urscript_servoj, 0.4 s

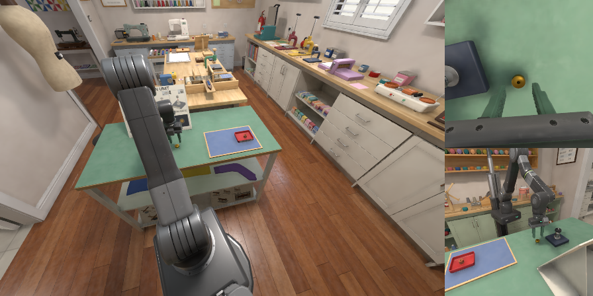R joints 4 50 74 0 55 -162, 623 -101 57, 0 0 -100, -36 -93 0, 43. Torso joints 452. Base. Camera -97 -39 675, 61 -33 -72, -47 -88 0
servoj([0.0617, 0.8757, 1.2968, -0.0022, 0.9683, -2.8294])
rq_move(155)
set_torso([0.452])
set_base([0.000, 0.000, 0.0000])

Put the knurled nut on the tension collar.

servoj([0.0608, 0.9270, 1.3085, -0.0025, 0.9054, -2.8284])
rq_move(156)
set_base([0.000, 0.000, 0.0001])
